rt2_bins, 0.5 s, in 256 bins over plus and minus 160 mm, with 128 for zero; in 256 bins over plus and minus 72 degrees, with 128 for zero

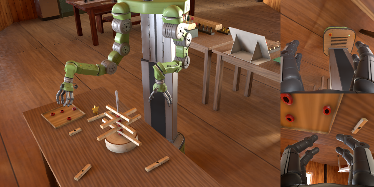R 609 -387 146, 46 -7 -88, 16 99 0, 42, tips 18 -29 147, 18 29 147, -18 29 146, -18 -29 147. L 252 172 90, 0 0 -100, 0 -100 0, 126, tips 18 74 147, 18 -74 147, -18 -74 147, -18 74 147. Base. Camera 1846 910 1131, -76 -43 -48, -46 89 -6

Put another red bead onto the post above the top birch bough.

0 126 57 96 126 117 95 170 128 128 128 128 128 128 128 128 128 128 128 128 128 128 128 128 128 128 0 128 128 128 128 128 128 128 128 128 128 128 128 128 128 128
